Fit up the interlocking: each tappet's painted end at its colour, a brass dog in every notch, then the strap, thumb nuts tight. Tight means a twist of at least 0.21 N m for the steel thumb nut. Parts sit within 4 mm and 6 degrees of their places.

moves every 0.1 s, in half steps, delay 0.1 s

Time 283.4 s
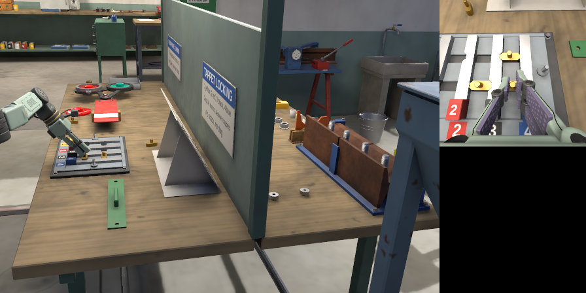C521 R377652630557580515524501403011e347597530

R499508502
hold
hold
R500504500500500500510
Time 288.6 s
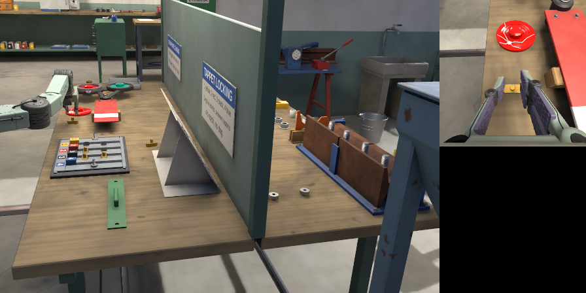C521 R329651750487577562598500520028e341617621

R501526498
hold
R500504500
hold
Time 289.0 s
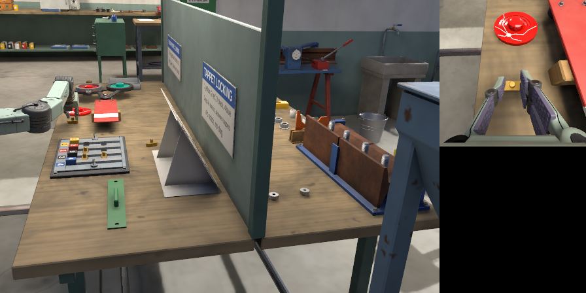C521 R329656749487577563598500520028e341618621

R500500500500500500472
hold
hold
hold
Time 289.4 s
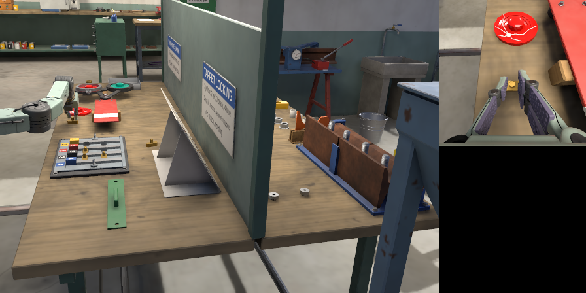C521 R329656749487577563598500520012e341618621

hold
hold
hold
hold
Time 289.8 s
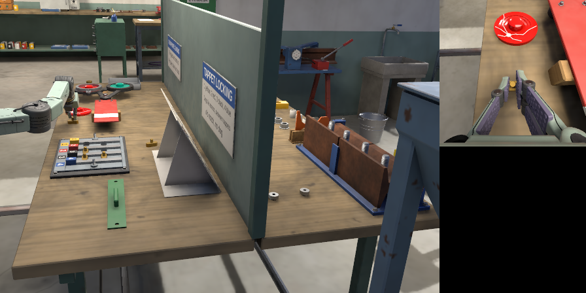C521 R329656749487577563598500520011e341618621

hold
hold
R500480500
R500456500
R503428493498502499500
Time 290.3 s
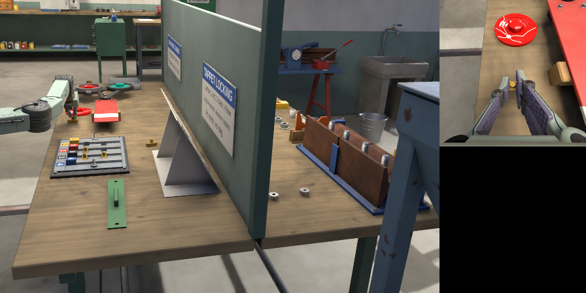C521 R329651749487577563598500520011e341616621

R511414481496508500500
R529422456491522505500
R547444432487536505500
R562470414487544505500
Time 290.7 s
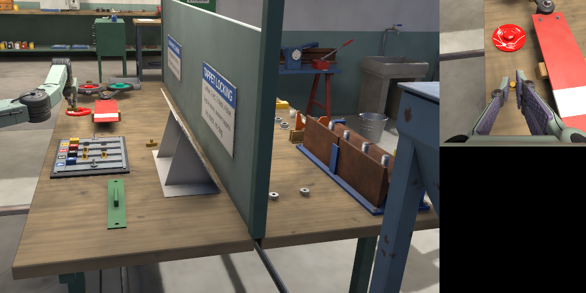C521 R335636740496581559600502504011e344605616

R569484404487550505500
R569494400487554505500
R570498400488556503500
R571502399493556501500
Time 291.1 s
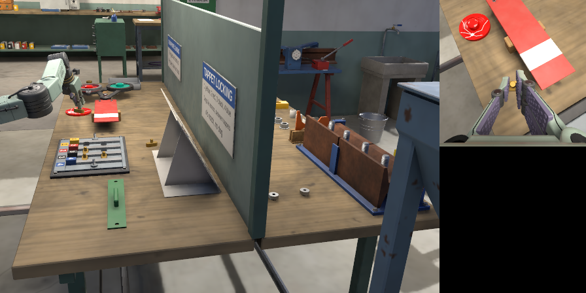C521 R350633719515585550594504465011e350597600

R572502397496556500500
R570500396499556497500e514478427
R571500399500558496500
R571500399504558495500
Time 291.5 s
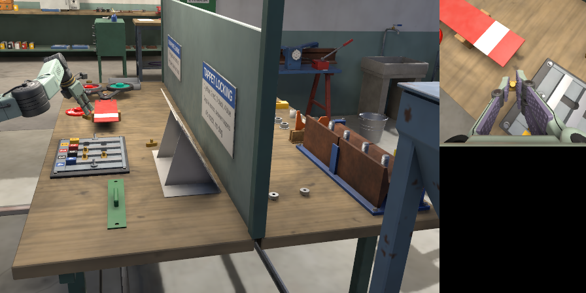C521 R365633697536585538571502429011e353591584

R570502400508554493500
R566506405509550491500
R559510415510546492500
R547518432510536492500
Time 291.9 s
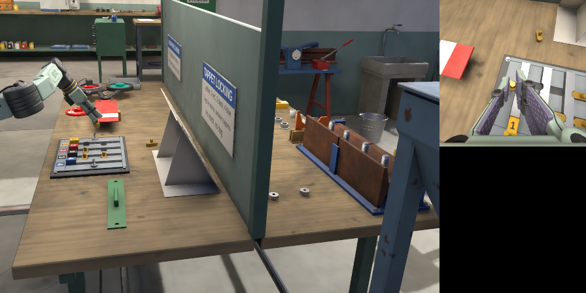C521 R379634677553580528540505408011e354589569

R540528442508530493500
R526536463504518495500
R513542482503510497500
R503540493
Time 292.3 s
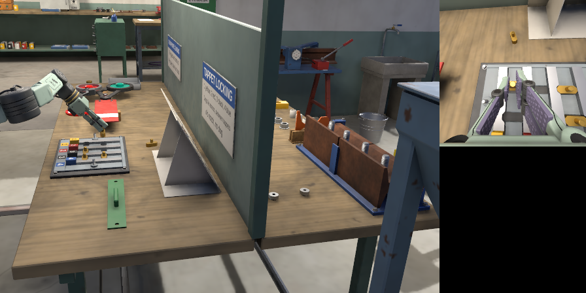C521 R385642668560577523525508404011e354592564

R501534498
R500520500
hold
hold
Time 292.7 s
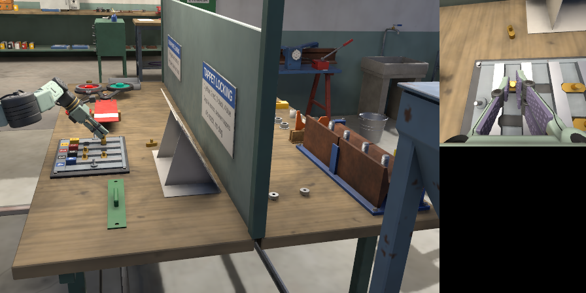C521 R385647667560576522525509404011e355594564

hold
R500500500
R500504500500502500500
R500508500
R500510500500502500500
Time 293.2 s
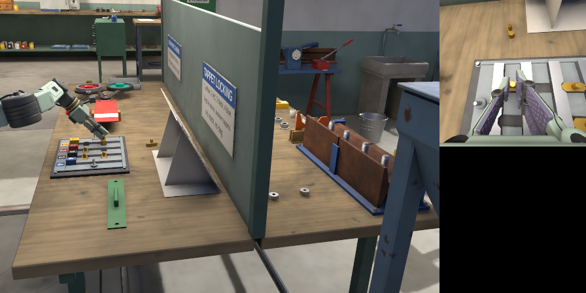C521 R385648667561577522524508403011e355595564

R499506497
R500502496
hold
R500504500497500501500
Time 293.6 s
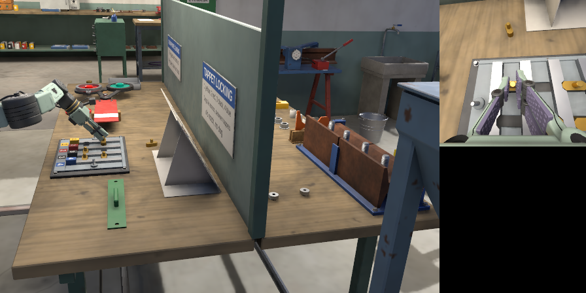C521 R385649667561577522524509403011e355595564

R499506502496500500500
R498506504495500497500
R498508504491500496500
R497508505490500498500
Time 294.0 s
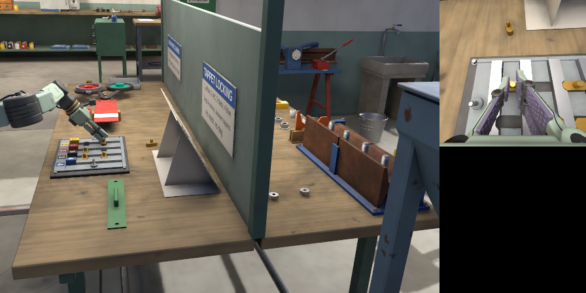C521 R385651667562577518524504403011e355595567

R500510504492500498500
R499510502
R500508500
hold
